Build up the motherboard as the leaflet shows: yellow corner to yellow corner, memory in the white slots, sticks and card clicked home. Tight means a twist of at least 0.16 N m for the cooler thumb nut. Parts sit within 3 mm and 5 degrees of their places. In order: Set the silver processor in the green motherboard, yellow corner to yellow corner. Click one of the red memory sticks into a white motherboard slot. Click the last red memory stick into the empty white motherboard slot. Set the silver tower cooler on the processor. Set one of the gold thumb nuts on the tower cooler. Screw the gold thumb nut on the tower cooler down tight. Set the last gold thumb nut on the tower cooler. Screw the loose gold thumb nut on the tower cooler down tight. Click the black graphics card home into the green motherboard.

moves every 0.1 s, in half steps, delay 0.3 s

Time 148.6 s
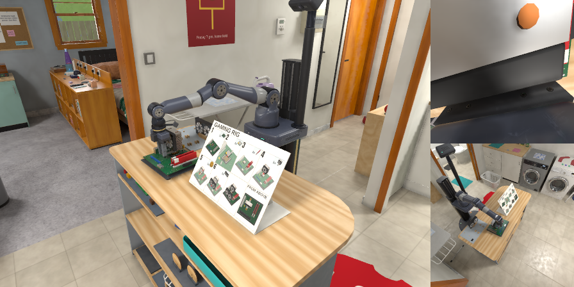C525 R431655557502600502565500424027e500581598

R469500481
R483502478
R507502483
R526502500
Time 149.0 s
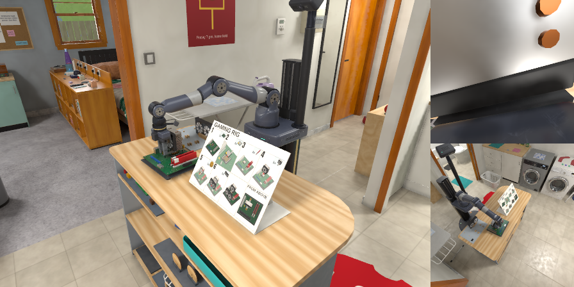C525 R430655558503600502566499425027e500578600

R530502521
R520500525
R499500519
R476500501
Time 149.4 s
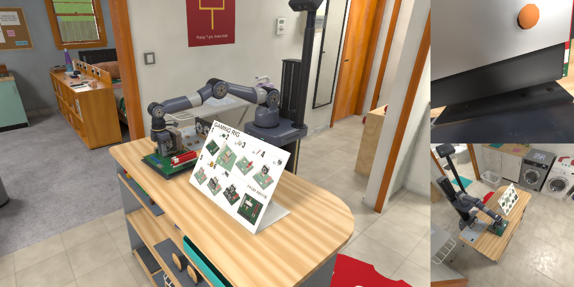C525 R431655557502600502565500424027e500581598

R469502481
R481502477
R507502483
R526500500
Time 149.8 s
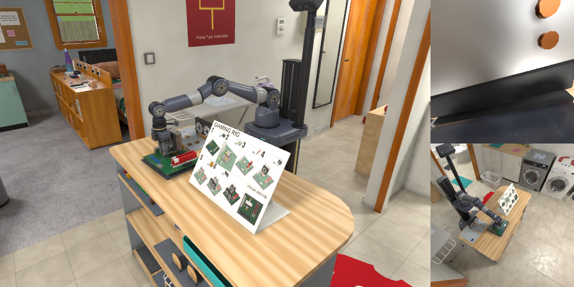C525 R431655559503600502566499424027e500578600

R530500521
R522500526
R499500519
R476502501
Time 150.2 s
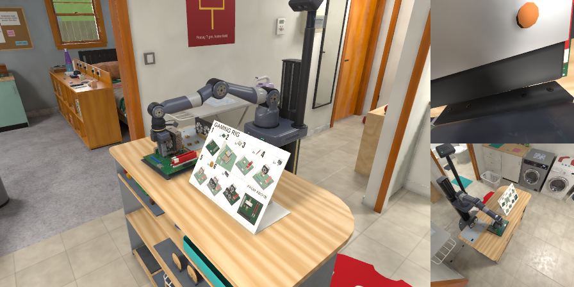C525 R431655557502600502565500424027e500581598

R469502481
R483502478
R507502483
R526500500
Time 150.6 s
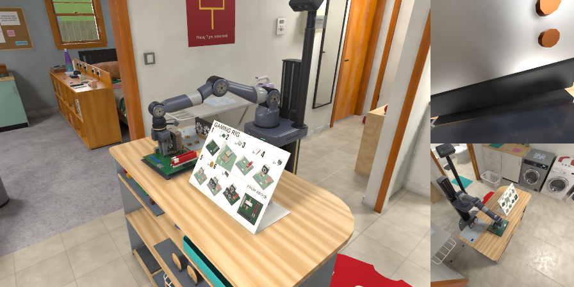C525 R431655559503600502566499424027e500578600

R530502521
R522502526
R499500519
R474500500
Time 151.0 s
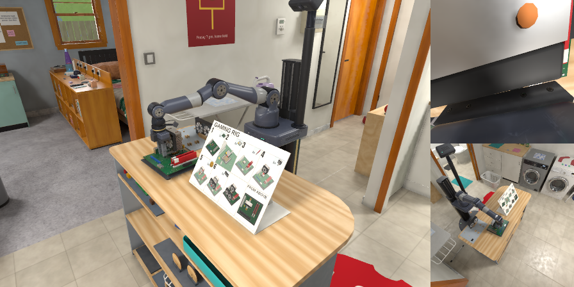C525 R431655557502600502565500424027e500581598

R469502481
R483502478
R507502483
R526500500
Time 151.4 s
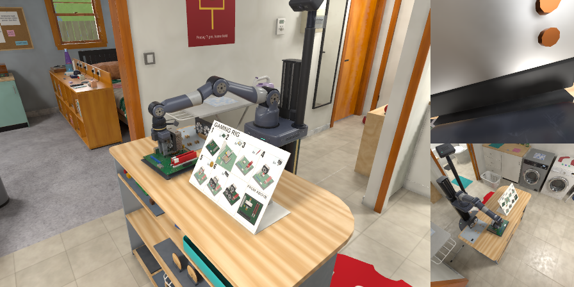C525 R430655558503600502566499425027e500578600

R530500521
R521500528
R500500522
R478500502
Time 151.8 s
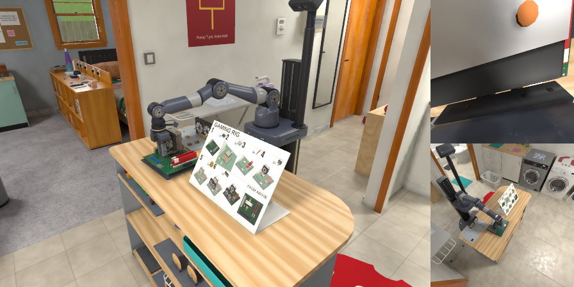C525 R430655556502600502565500424027e500581598

R469502481501498498500
R482502486500490500500
R501502498499480502500
R507500505
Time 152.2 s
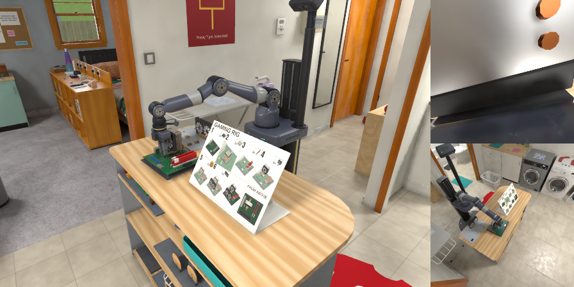C525 R430655558503600502566499425027e500578600

R505500504500494500500
hold
hold
R507502503502488501500
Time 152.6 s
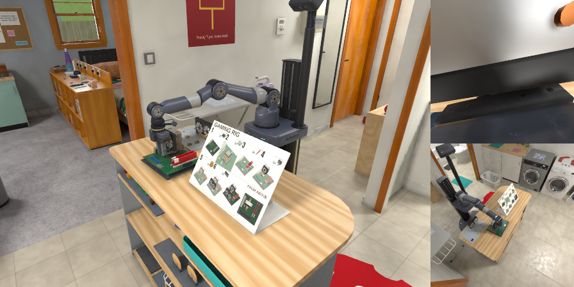C525 R429655557503600502572499431027e499582599

R511502505502480501500
R509500504500484500500
hold
hold
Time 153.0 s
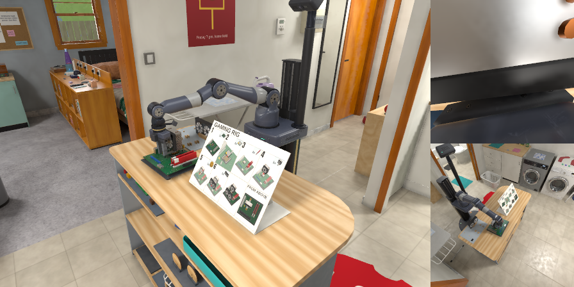C525 R430655558503600503575499434027e500581599

hold
R502502501500500500474
hold
hold
hold
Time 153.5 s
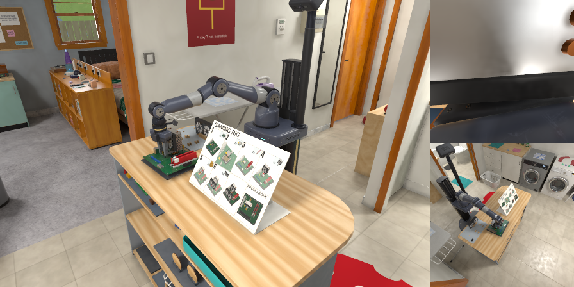C525 R431655558503600503580500440026e500579599

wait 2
R500500500500516500500
R500500500500532500500
R499500502500536500500
R501500503500534500500
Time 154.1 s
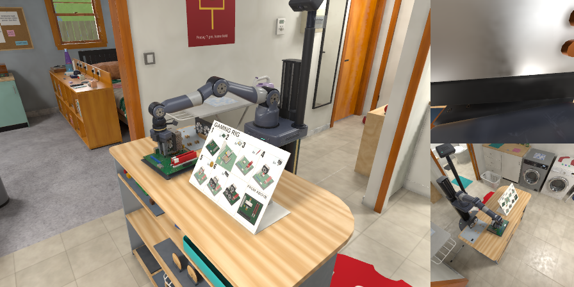C525 R431655558503600503580499440021e500579599

R501500503498522499500
hold
hold
R502500501500516500500
